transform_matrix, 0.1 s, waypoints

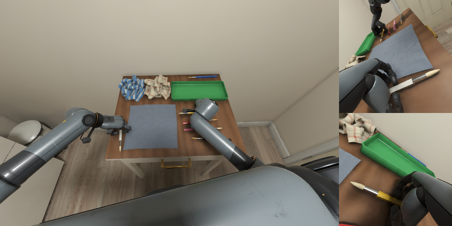R 494 -259 799, 0 0 -100, 92 -39 0, 8, tips 18 29 107, 25 63 109, 6 44 75, -13 40 67. L 470 157 799, 0 -1 -100, -16 99 -1, 8, tips 17 -28 107, 25 -63 109, 6 -44 75, -13 -40 67. Base. Head -13 56. Camera 118 -16 1438, 54 -12 -83, -22 -98 0
right matrix: 0.394 0.919 -0.004 0.494 0.919 -0.394 0.001 -0.259 -0.001 -0.004 -1.000 0.799; gripper: 0.008; thumb: 0.018 0.029 0.107; index: 0.025 0.063 0.109; middle: 0.006 0.044 0.075; ring: -0.013 0.040 0.067
left matrix: -0.986 -0.164 0.005 0.470 -0.164 0.986 -0.012 0.157 -0.003 -0.013 -1.000 0.799; gripper: 0.008; thumb: 0.017 -0.028 0.107; index: 0.025 -0.063 0.109; middle: 0.006 -0.044 0.075; ring: -0.013 -0.040 0.067
base: 0.000 0.000 0.000
head: -0.223 0.985

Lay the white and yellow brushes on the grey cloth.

right matrix: 0.393 0.919 -0.005 0.494 0.919 -0.393 0.001 -0.259 -0.001 -0.005 -1.000 0.797; gripper: 0.002; thumb: 0.018 0.032 0.107; index: 0.025 0.056 0.109; middle: 0.006 0.045 0.075; ring: -0.013 0.041 0.067
left matrix: -0.988 -0.156 0.006 0.470 -0.156 0.988 -0.010 0.157 -0.004 -0.011 -1.000 0.798; gripper: 0.002; thumb: 0.017 -0.031 0.108; index: 0.025 -0.056 0.109; middle: 0.006 -0.043 0.075; ring: -0.013 -0.040 0.066
